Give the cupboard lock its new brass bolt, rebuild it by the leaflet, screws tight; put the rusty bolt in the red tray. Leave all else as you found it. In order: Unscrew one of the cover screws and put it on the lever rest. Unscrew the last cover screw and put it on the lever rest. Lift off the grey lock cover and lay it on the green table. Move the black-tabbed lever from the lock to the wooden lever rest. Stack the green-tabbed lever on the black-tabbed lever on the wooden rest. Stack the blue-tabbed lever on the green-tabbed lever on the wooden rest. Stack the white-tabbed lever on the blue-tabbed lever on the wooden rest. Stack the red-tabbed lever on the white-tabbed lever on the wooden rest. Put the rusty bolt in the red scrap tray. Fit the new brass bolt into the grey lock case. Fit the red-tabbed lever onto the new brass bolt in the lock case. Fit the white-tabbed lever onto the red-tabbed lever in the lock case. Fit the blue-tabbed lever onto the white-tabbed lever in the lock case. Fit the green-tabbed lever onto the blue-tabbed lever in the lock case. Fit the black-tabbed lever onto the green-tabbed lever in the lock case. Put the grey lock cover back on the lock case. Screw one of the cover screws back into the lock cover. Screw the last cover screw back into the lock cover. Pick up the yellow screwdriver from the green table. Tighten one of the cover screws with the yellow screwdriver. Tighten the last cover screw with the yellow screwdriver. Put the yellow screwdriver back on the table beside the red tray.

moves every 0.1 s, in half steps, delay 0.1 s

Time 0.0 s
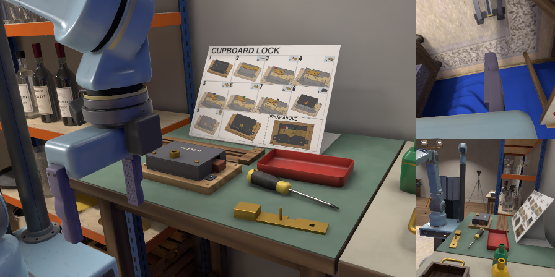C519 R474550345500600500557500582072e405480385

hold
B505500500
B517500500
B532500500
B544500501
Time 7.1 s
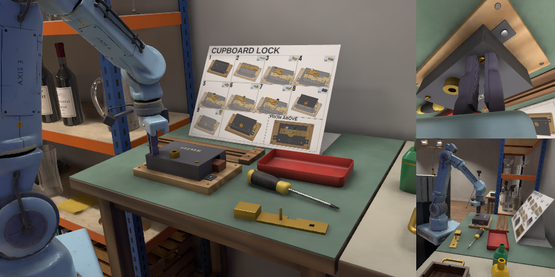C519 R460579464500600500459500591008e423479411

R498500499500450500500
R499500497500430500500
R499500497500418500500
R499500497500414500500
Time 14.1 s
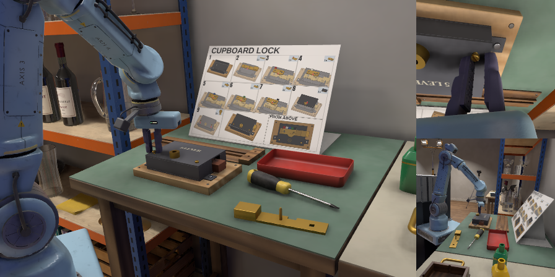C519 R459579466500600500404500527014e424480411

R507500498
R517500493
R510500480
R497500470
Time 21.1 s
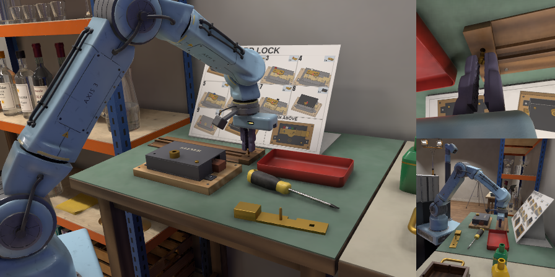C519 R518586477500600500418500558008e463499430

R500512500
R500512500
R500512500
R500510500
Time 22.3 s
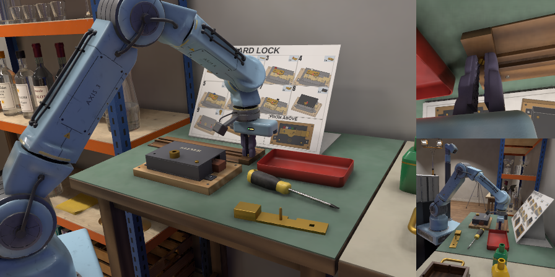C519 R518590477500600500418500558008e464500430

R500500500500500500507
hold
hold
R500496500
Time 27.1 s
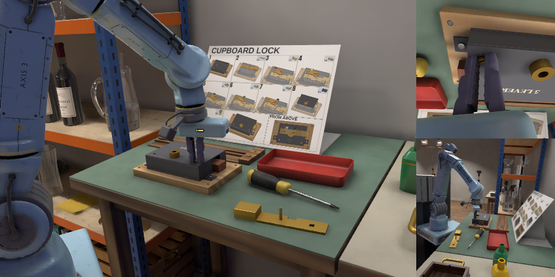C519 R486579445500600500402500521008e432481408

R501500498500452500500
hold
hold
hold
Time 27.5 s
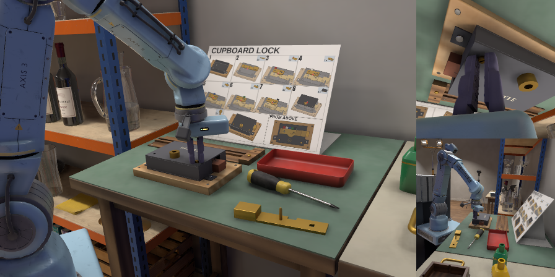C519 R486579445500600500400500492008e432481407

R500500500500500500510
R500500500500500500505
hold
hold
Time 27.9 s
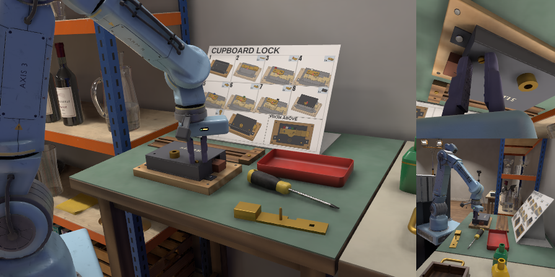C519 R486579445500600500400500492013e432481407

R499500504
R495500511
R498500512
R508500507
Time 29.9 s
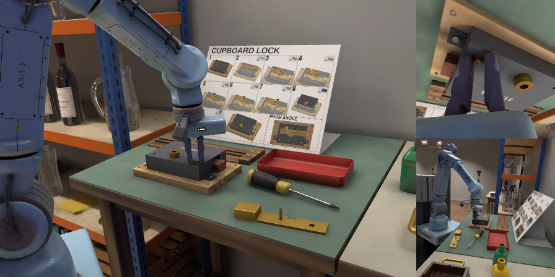C519 R485579446500600500400500492014e431480407

R518500497
R513500473
R505500464
R493500475
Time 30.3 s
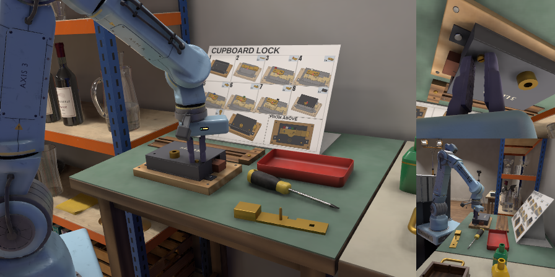C519 R486579445499600500400499492013e432481408

R487500502
R487500527
R500502534
R511502520
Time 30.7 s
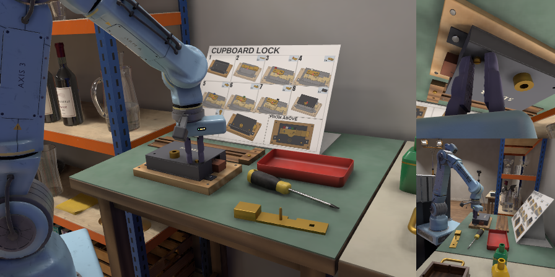C519 R485579446500600500400500492014e431480407

R516500496
R513500473
R505500464
R493500475
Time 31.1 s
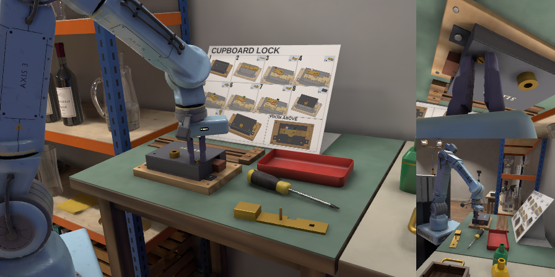C519 R486579445499600500400499492013e432481408

R487500502
R487498527
R500500534
R512500521
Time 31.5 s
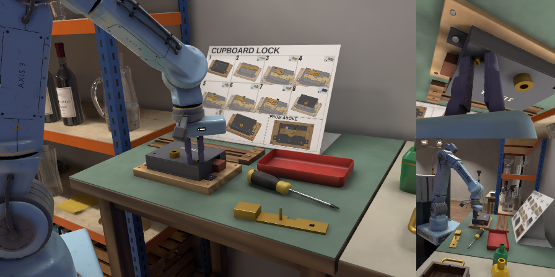C519 R485579446500600500400500492014e431480407

R518500497
R513500473
R504500461
R493500475
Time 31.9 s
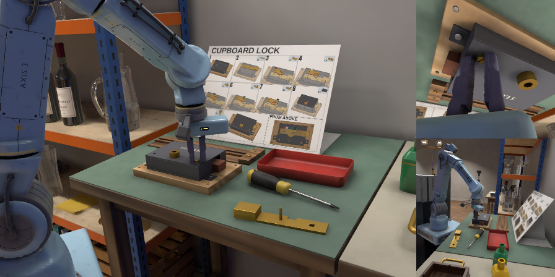C519 R486579445499600500400499492013e432481408

R487500502
R487500527
R500500534
R512500521
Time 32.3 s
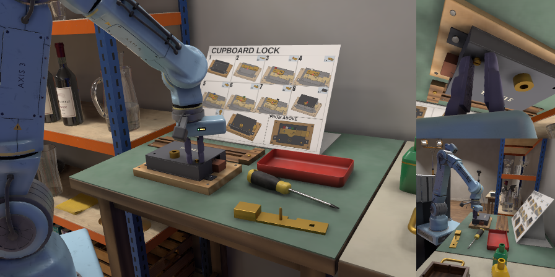C519 R484579446500600500400500492014e431480407

R518500497
R513500473
R504500461
R493500475
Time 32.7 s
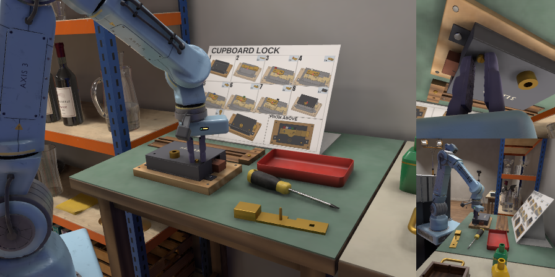C519 R486579445499600500400499492013e433481408

R487500502
R488500526
R494500527
R496500513
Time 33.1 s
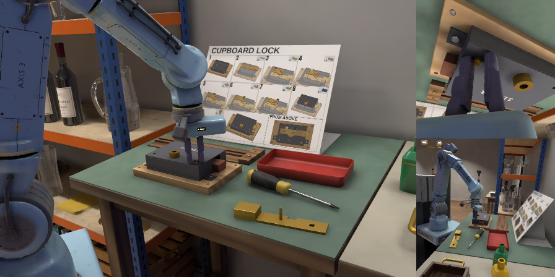C519 R484579446500600500400500492014e431480407

hold
hold
R508502500
R517502499
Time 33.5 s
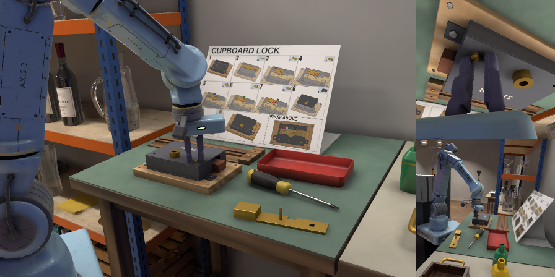C519 R484579447500600500400500492013e431480408

R517500484
R509498471
R499498475
R488500492
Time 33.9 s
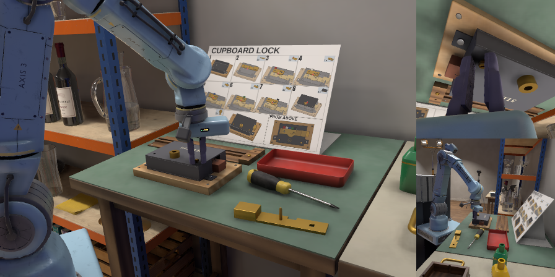C519 R486579443499600500400499492013e432481407

R485500514
R493500529
R501500523
R506500506
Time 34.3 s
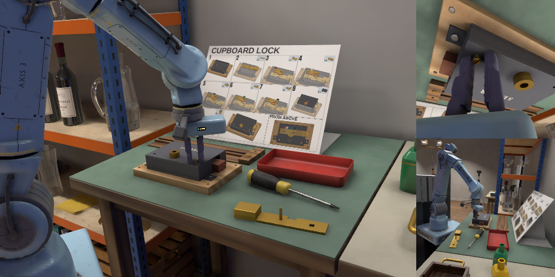C519 R484579447500600500400500492013e431480407

R508498494
R505498489
R503498490
R503500497
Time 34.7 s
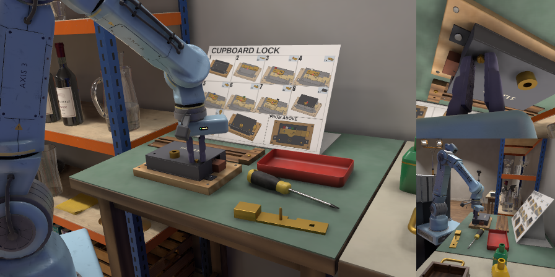C519 R486579446500600500400500492013e432481407

hold
hold
R500500500500500500487
hold
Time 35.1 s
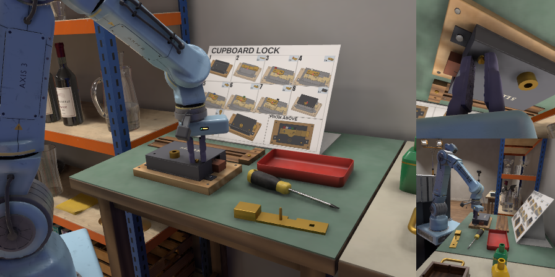C519 R486579445500600500400500492013e432481407

hold
hold
hold
hold
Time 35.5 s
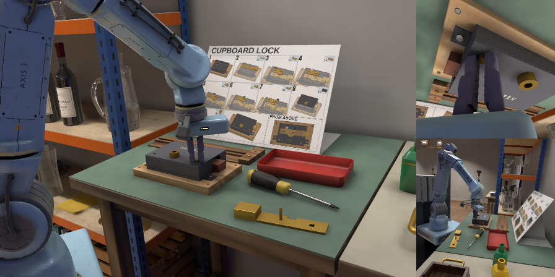C519 R486579445500600500400500492008e432481407

hold
R500498500
R500494500
hold
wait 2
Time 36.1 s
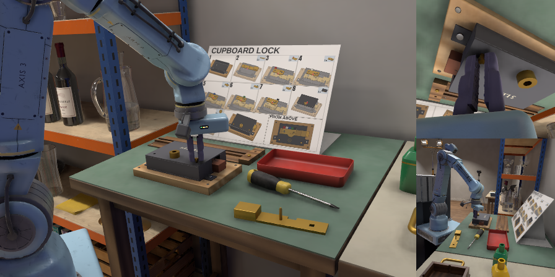C519 R486578445500600500400500492008e431480407

R500494500
R500486500
R500484500
R503486503500502500500
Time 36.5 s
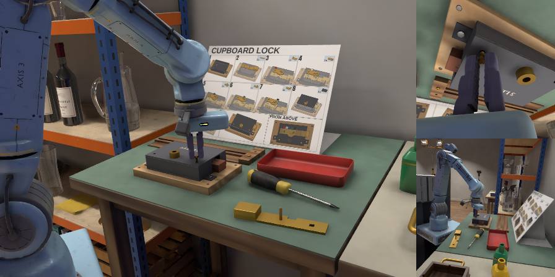C519 R486576445500600500400500492008e431480407

R521482521500510500500
R541480542500522500500
R563488566500534500500
R577496582500542500500
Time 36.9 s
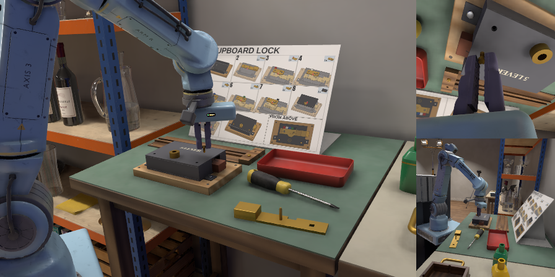C519 R490573450500600500400500500008e434481409

R584502589500544500500
R584502589500544500500
R584502587500544500500
R579506583501544498500
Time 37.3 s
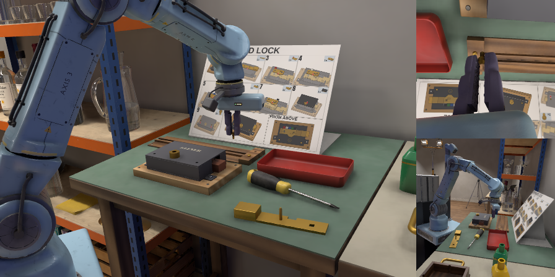C519 R508572468499600500406499533008e451489421

R566530571501538498500
R549554553501526498500
R526556525500512500500
R508544509
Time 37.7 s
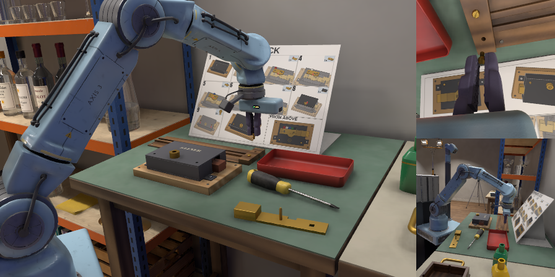C519 R522578484500600499418500557008e464502434

R501524498
hold
hold
hold
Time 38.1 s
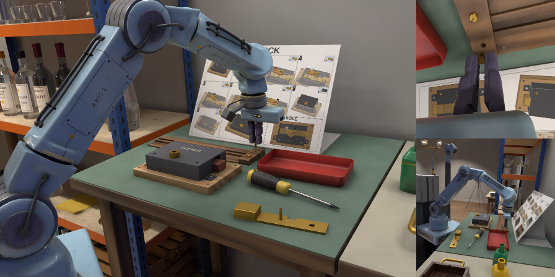C519 R523584485500600499419500558008e466504436

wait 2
R500502500
R499506502
R499510502
R500510500
R500510500
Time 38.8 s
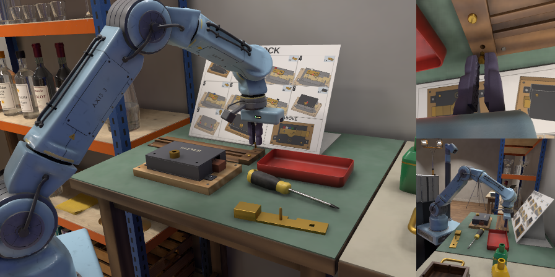C519 R523585485500600499418500558008e466504436

R500510500
R500510500
R500508500
R500508500
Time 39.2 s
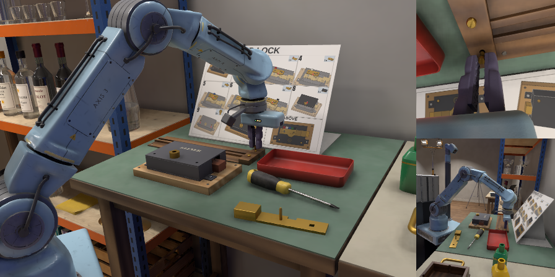C519 R523587485500600499418500558008e467505436

R500510500
R500510500
R500508500
R500506500
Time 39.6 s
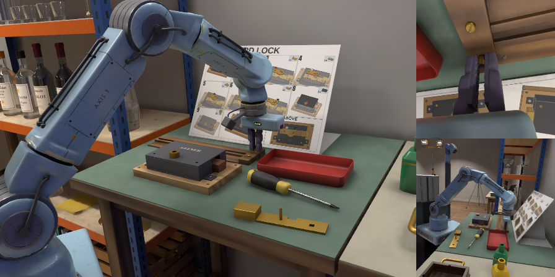C519 R523589485500600499419500558008e467506437

hold
hold
R500500500
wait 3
R500500500500500500510
R500500500500500500507
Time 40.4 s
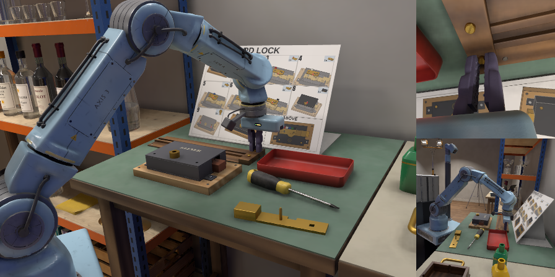C519 R523590485500600499418500558008e467506437

hold
hold
R500494500
R497480501
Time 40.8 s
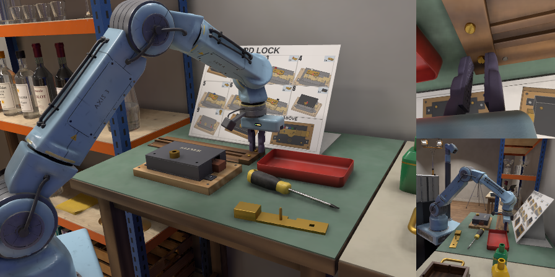C519 R523590485500600499419500558015e467506437

R496458501501502498500
R496430501
R486420491500516500518
R455444476499544502500
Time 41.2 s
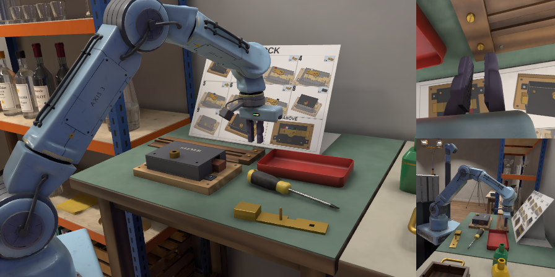C519 R523580485501600500419501559015e464503435

R428470461500566500500
R415486455500578500500
R415496455500582500500
R415500455500582500500
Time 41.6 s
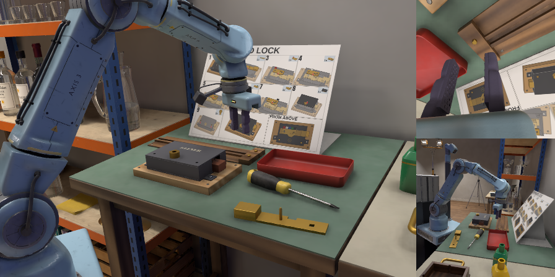C519 R509572478500600500452500588033e451492430

R412500452500582500500
R414500453500582500500
R417500456499578502500
R424500460499572502500
